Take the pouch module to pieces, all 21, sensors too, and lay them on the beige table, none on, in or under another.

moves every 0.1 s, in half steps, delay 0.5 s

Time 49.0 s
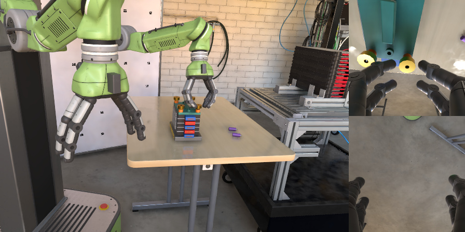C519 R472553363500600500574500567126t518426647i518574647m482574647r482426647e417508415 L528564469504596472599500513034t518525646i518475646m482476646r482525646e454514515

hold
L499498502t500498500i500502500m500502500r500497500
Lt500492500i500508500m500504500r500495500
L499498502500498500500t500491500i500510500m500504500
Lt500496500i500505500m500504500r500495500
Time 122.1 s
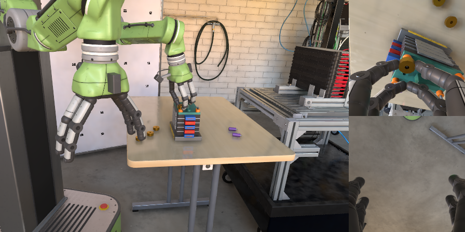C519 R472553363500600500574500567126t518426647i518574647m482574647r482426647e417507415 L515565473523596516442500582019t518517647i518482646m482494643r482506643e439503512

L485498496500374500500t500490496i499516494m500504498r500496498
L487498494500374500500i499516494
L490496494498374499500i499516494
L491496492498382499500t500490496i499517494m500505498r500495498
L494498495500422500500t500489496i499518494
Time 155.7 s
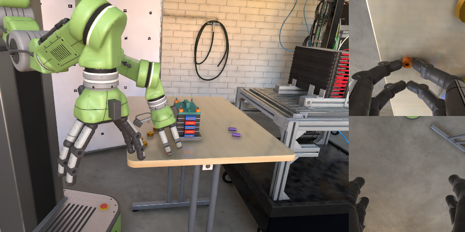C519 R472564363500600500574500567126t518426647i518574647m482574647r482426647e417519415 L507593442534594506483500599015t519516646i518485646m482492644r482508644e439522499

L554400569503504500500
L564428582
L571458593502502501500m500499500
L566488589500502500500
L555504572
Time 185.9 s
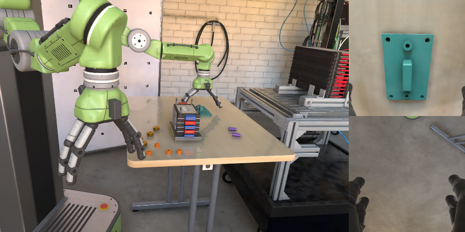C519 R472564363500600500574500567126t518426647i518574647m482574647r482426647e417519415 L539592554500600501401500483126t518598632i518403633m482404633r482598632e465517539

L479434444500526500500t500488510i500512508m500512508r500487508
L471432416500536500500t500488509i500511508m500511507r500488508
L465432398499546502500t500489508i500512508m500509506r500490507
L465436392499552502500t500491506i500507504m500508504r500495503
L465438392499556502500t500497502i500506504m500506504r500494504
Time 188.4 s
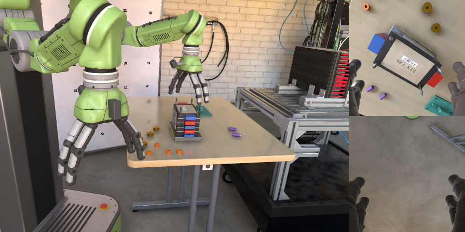C519 R472564363500600500574500567126t518426647i518574647m482574647r482426647e417519415 L518562485500600501436500577126t518579645i518422644m482421644r482578644e448509515

hold
hold
hold
hold
L497500503
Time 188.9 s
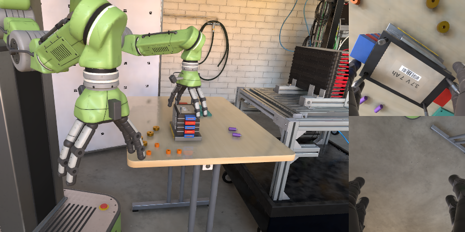C519 R472564363500600500574500567126t518426647i518574647m482574647r482426647e417519415 L518574485500600500436500577126t518579645i518422644m482422644r482579644e447515516

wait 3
Lt500492502i500503502m500504502r500496502
Lt500491502i500508503m500510503r500490503
Li500511502m500512502r500488502
Lt500494500i500507501m500507501r500501499
Lt500497500i500503501m500501500r500496502
Lt500501501i500512505m500508503r500486505
Lt500494503i500524506m500521504r500472507
Lt500485504i500538506m500534504r500459506
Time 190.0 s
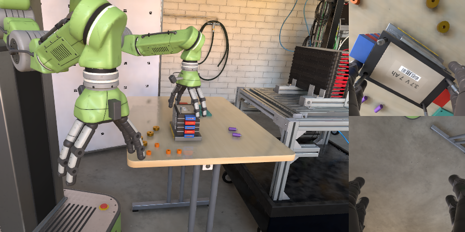C519 R472564363500600500574500567126t518426647i518574647m482574647r482426647e417519415 L518574485500600500436500577126t518571646i518425646m482427646r482575645e447515516

Lt500484504i500538506m500529502
L499500502500500500500i500538505m500522501r500459505
Lr500460506
Lt500488502m500520501
hold
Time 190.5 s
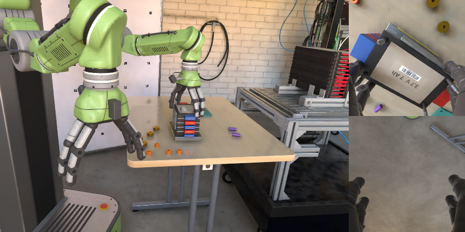C519 R472564363500600500574500567126t518426647i518574647m482574647r482426647e417519415 L518574485500600500436500577122t518566648i518428646m482444650r482573646e447515516

hold
Lt500506499i500531505m500516501r500466506
Lt500509498i500522505r500476506
Lt500510497
Lt500509497r500474506
Li500521504m500514500
Lt500504498
Lt500504498i500512503m500514501r500483505
hold
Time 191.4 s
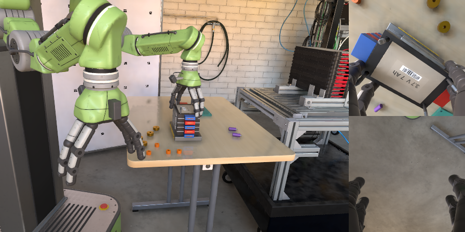C519 R472564363500600500574500567126t518426647i518574647m482574647r482426647e417519415 L518574485500600500435500576124t519570648i518430647m482448651r482575645e447515516

hold
L497494503
L497488503
L499474502
L499456502
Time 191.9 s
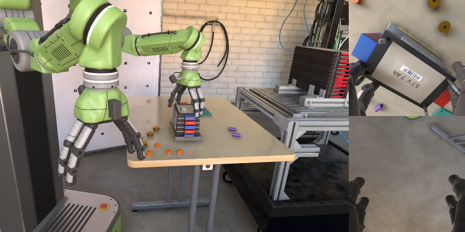C519 R472564363500600500574500567126t518426647i518574647m482574647r482426647e417519415 L518574485500600500435500576126t519580644i518430647m482448651r482575645e447515516

L497434503
L497424503
L497446503
L499476502
hold
L500496500
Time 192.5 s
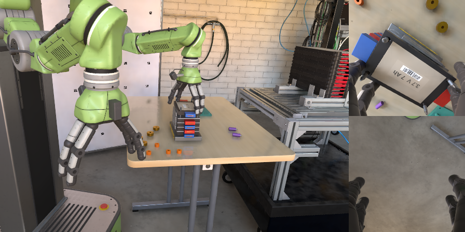C519 R472564363500600500574500567126t518426647i518574647m482574647r482426647e417519415 L518570485500600500435500576126t519580644i518430647m482448651r482575645e447514516

L500494506
L506484531
L514478564
L521482599
L525492623
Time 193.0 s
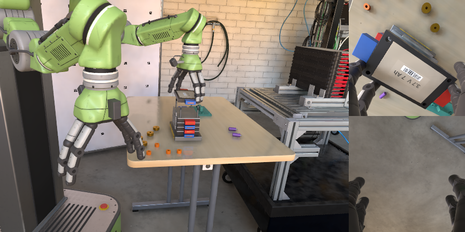C519 R472564363500600500574500567126t518426647i518574647m482574647r482426647e417519415 L518560485500600500436500576126t519580644i518431647m482449651r482576645e448509516

Re501498498 L526502634500498500500e511514540
L525510636
L523520631
L520528632503498500500
L519536630
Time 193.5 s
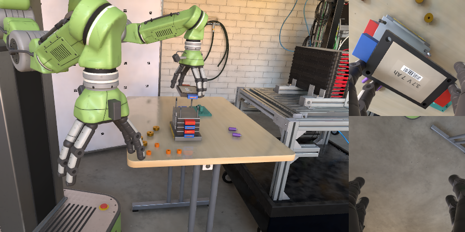C519 R472564363500600500574500567126t518426647i518574647m482574647r482426647e417519415 L521557496500600500436500577126t519580644i518431647m482449651r482576645e448508520

L514540629501498498500
L513542628501498498500
L511542630
L510542628501498498500
L507542629
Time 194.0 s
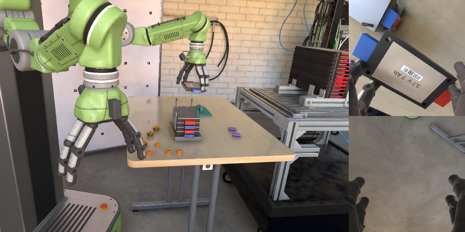C519 R472564363500600500574500567126t518426647i518574647m482574647r482426647e417519415 L527561530500600499435500576126t519580644i518431647m482449651r482576645e451511530

L504542629503498497500
L504544626504498498500
L501560611
L499572588
L498568553503498497500
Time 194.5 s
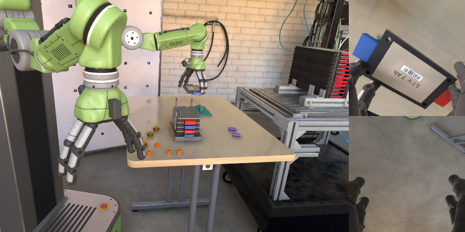C519 R472564363500600500574500567126t518426647i518574647m482574647r482426647e417519415 L530572563499600499434500575126t519580644i518431647m482449651r482576645e457515542

L500550521
L500530503
L500514497
L498506496
hold
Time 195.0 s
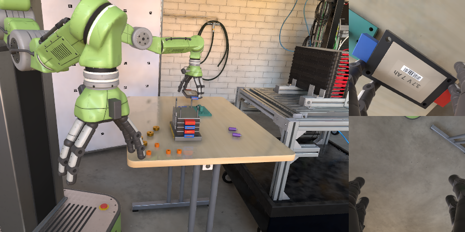C519 R472564363500600500574500567126t518426647i518574647m482574647r482426647e417519415 L531587593499600499433500574126t519580644i518431647m482449651r482576645e464516556

Lt500501500
hold
Li500508502m500509501r500486505
Lt500499500i500503501m500503500r500495502
Li500499500m500499500r500501500
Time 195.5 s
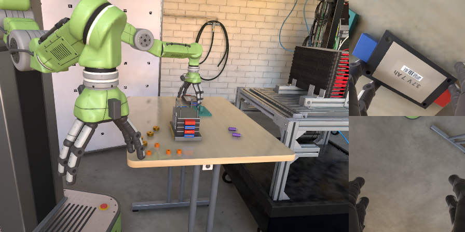C519 R471564363500600500574500567126t518426647i518574647m482574647r482426647e417519415 L531595596501600500432501574126t519580644i518431647m482450651r482576645e465518558

Lt500501499i500498500m500498500r500501499
L497502497t500503498i500498500m500497501r500501499
L497482497t500504498i500498500m500496501r500501499
L498462496t500505497i500493497m500488500r500506496
L500464497t500500499i500492496m500478494r500506496
Lt500498501m500479493r500504498
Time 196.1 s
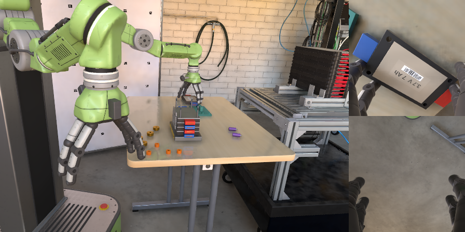C519 R472564363500600500574500567126t518426647i518574647m482574647r482426647e417519415 L531595596502600500432501574126t519580644i518431647m482450651r482578644e465518558

Lt500496502i500496498m500484493r500500501
Lm500491495r500498502
Lm500495497r500496502
L500494497t500491504i500502501m500502501r500496502
L504472480500496500500t500485504i500508504m500509503r500492505
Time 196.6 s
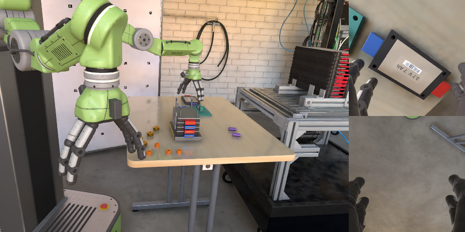C519 R472564363500600500574500567126t518426647i518574647m482574647r482426647e417519415 L531590596501600500432500574126t519585641i518424645m482438651r482583641e464517557

L508448457498490499500t500487503i500512503r500489504
L513440422498484499500i500511503m500509502r500488504
L513444394498478499500t500499500i500511501m500510501r500489502e490496453
L511450378496474499500i500512500m500512500r500489500e485502446
R498500499e501500498 L506452375496472499500t500499500i500511500m500512500r500489500e481496448
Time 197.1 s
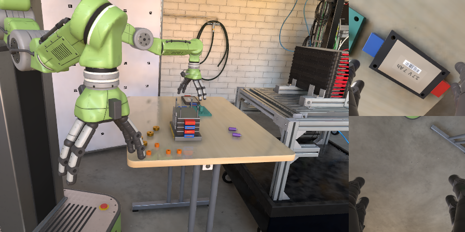C519 R472564363500600500574500567126t518426647i518574647m482574647r482426647e417519415 L531589596500600500432500574126t519580644i518420643m482422644r482581642e464516557

Re503504497 L498456375496470499500t500493500i500510500m500511500r500489500e492496470
L490456374497466497500t500490500i500511500m500512500r500489500
L483456377495464496500t500490500i500511500m500512500r500489500
L478454374495464496500t500491500i500511500m500511500r500489500
L471456376497464497500t500492500i500511500m500512500r500489500
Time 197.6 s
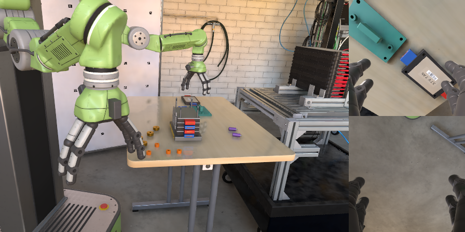C519 R472564363500600500574500567126t518426647i518574647m482574647r482426647e417518415 L534576575502600500422502562114t519567647i518437647m482438647r482565647e461516547

L465460377497464497500t500491500i500511500m500512500r500489500
L458468379497466497500t500491500i500512500m500512500r500488500
L454478378497466497500t500490500i500512500m500512500r500488500e460498467
L447490380497468497500t500491500i500512500m500512500r500488500e460512469
L441502380497470497500t500490500i500513500m500512500r500488500e462514474
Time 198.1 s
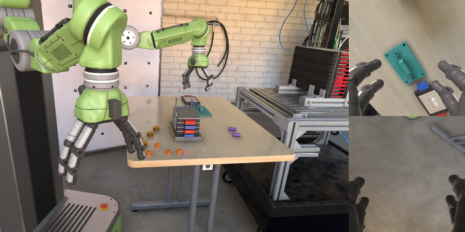C519 R472564363500600500574500567126t518426647i518574647m482574647r482426647e417519415 L533565544506600499407506537086t519555647i518454647m482455647r482548647e453514534

L436510381498472499500t500488500i500512500m500506500r500487500e464516475
L435512388498474499500t500488500i500506500m500506500r500494500e468512479
L440512403498480499500t500487500i500504500r500494500e473506483
L451508425498486499500i500502499m500501499r500498499e482500487
L469506459t500495498i500510497m500510497r500489497
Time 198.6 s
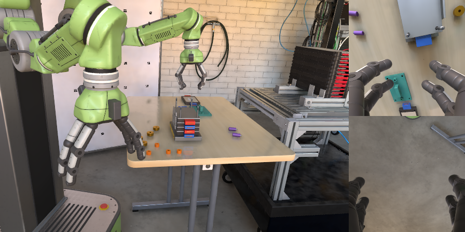C519 R472564363500600500574500567126t518426647i518574647m482574647r482426647e417519415 L523558512510599500401510508054t519541647i518470647m482472647r482532647e442513525

L487504484t500497500i500501500m500501500r500498500
Lt500496499i500504499m500504499r500496499
L499500502t500489497i500511496m500510496r500490496
L497504503t500498501i500497501m500497501r500502501e499492502
L497534503t500501501m500495502
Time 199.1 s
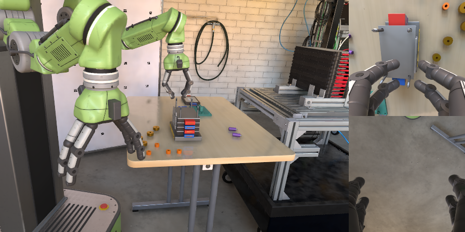C519 R472564363500600500574500567126t518426647i518574647m482574647r482426647e417520415 L508560486512599503402513488026t519523647i518481647m482481647r482520647e434515520

L499562502
L497568500i500496501
L499550502497500500500
L499528502r500501500
hold
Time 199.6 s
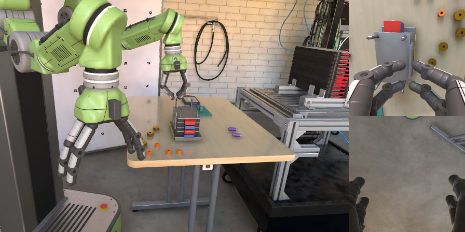C519 R472564363500600500574500567126t518426647i518574647m482574647r482426647e417519415 L507561484512599502402512487007t519514645i518491644m482490644r482511644e434515520

hold
hold
Lt500497500i500503500m500503500r500497500
Lt500495500i500506500m500505500r500495500
Lm500505500r500495500
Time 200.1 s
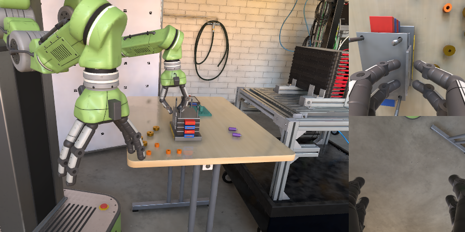C519 R472564363500600500574500567126t518426647i518574647m482574647r482426647e417519415 L507574484511599501402511487020t519518647i518482647m482482647r482518647e433519520

Lt500495500i500506500m500505500r500494500
Lt500495500i500506500m500505500r500494500
Lt500495500i500506500m500505500r500494500
Lt500495500i500506500m500506500r500494500
Lt499500500i500505500m500506500r500497500
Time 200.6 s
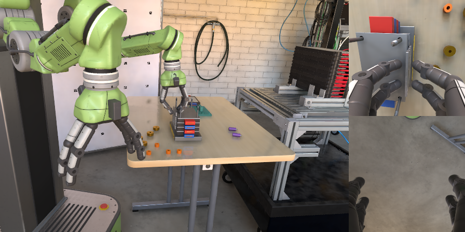C519 R472564363500600500574500567126t518426647i518574647m482574647r482426647e417519415 L507574484512599501402512487013t519514647i518485647m482485647r482515647e432519520

Lt500496498i500508497m500506497r500492497
Lt500486493i500521489m500519490r500479489
Lt500477487i500531479m500529480r500468479
Lt500476486i500533477m500532478r500465476
Lr500466477
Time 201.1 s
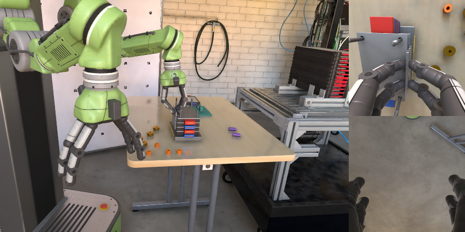C519 R472564363500600500574500567126t518426647i518574647m482574647r482426647e417519415 L507574484512599501402512487002t519509647i518491648m482491647r482509648e432519520

L499498502501500498500m500531480
L499494502
L499488502500500497500
L499474502500500497500
L499460502
L497440500
L499432502
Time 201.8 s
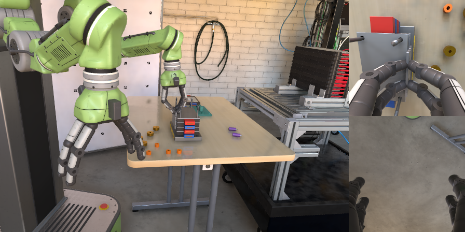C519 R472564363500600500574500567126t518426647i518574647m482574647r482426647e417519415 L507574484512599501402512487000t518507646i518494646m482493646r482507646e432519520

L499450502
hold
hold
hold
L517486530
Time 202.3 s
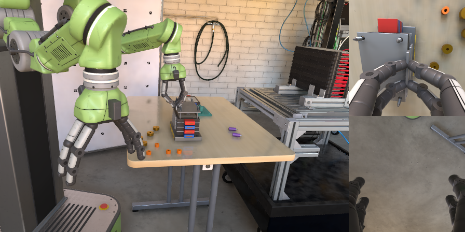C519 R472564363500600500574500567126t518426647i518574647m482574647r482426647e417519415 L507567484513599501402513487000t518507646i518494646m482493646r482507646e432517520

L538476561
L558480593
L568492612501498498500
L570502622
L568506625501498498500
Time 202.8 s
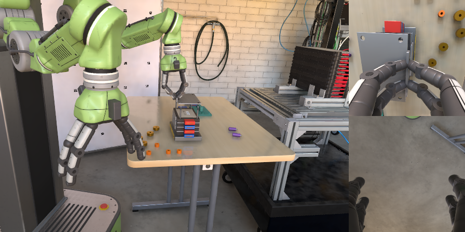C519 R472564363500600500574500567126t518426647i518574647m482574647r482426647e417519415 L507561484513599502402513487000t518507646i518494646m482493646r482507646e433514520

L564516626
L559528625501498498500
L556538623
L553542623
L549546625
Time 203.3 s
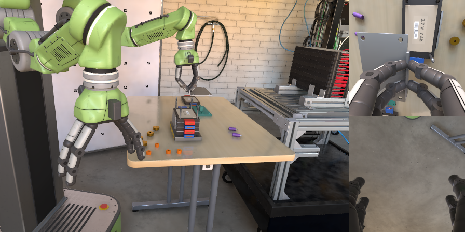C519 R472564363500600500574500567126t518426647i518574647m482574647r482426647e417519415 L521558506513599501402513486000t518507646i518494646m482493646r482507646e440513524

L546548625501498496500
L541548626
L538546626503498497500
L534546628
L533548629503498497500
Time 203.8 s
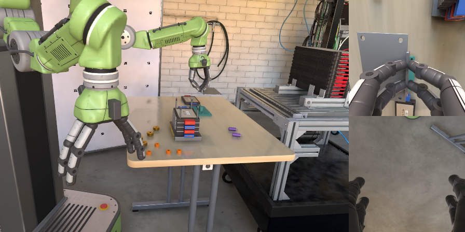C519 R472564363500600500574500567126t518426647i518574647m482574647r482426647e417519415 L536566538512599501402512485000t518507646i518494646m482493646r482507646e452514532

L527554624
L521558612
L512554576
L505546538503498497500
L499532510
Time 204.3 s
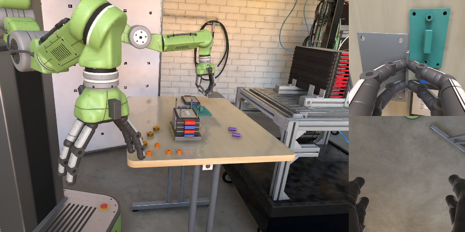C519 R472564363500600500574500567126t518426647i518574647m482574647r482426647e417519415 L547578571512599501402512484000t518507646i518494646m482493646r482507646e466513546

L497518500
hold
L500500497
hold
hold
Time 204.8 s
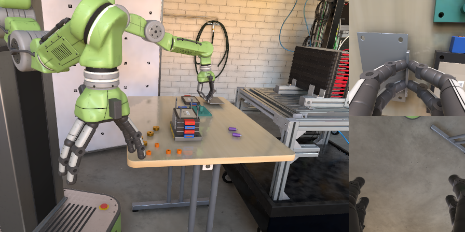C519 R472564363500600500574500567126t518426647i518574647m482574647r482426647e417519415 L551592594512599501402512483000t518507646i518494646m482493646r482507646e477507560

hold
hold
L498500499500500500500t500488494i500518491m500517491r500482491
Lt500501500i500501500m500501500r500499500
Li500499500m500499500r500501500
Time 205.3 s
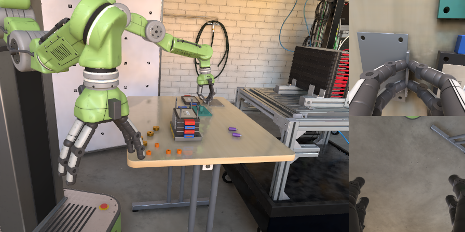C519 R472564363500600500574500567126t518426647i518574647m482574647r482426647e417519415 L551595594513599502402513482000t518507646i518494646m482493646r482507646e478508560

L497498497t500501500i500499500m500499500r500501500
L497490497t500501499i500498499m500499499r500501499
L497476497500502500500t500502499i500498499m500498499r500502499
L493450481500506500500t500510500i500490499m500491499r500510499e479514482
Re500498500 L485432456500512500500t500515501i500485500m500485500r500516500e466524466
L470434417500520503500t500518501i500481501m500482501r500518501
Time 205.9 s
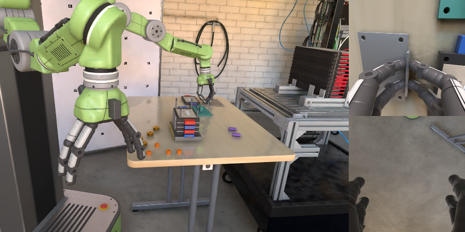C519 R472564363500600500574500567126t518426647i518574647m482574647r482426647e417519415 L551595594513599502402513482001t518509646i518492647m482491647r482509647e478507560

L462442390499526504500t500518501i500481501m500481501r500518501
L458452373499532507500t500518500i500481500m500481500r500518500
L459454369499536507500t500518500i500481500m500481500r500519500
L457456367499540507500t500518500i500481500m500481500r500519500
L457456370499542507500t500518500i500481500m500481500r500519500
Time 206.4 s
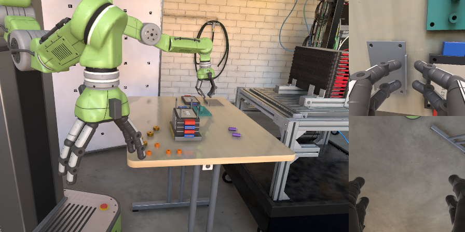C519 R472564363500600500574500567126t518426647i518574647m482574647r482426647e417519415 L550585588513599502402514488024t518521646i518481646m482481646r482520646e473511556

L457454370501544508500t500518500i500481500m500481500r500519500
L457456370501544508500t500515500i500481500m500481500r500519500
L459458369501544508500t500517499i500482499m500481499r500518499
L459460369501544508500t500516497i500484497m500483497r500516497
L456468366500542506500t500509498i500490497
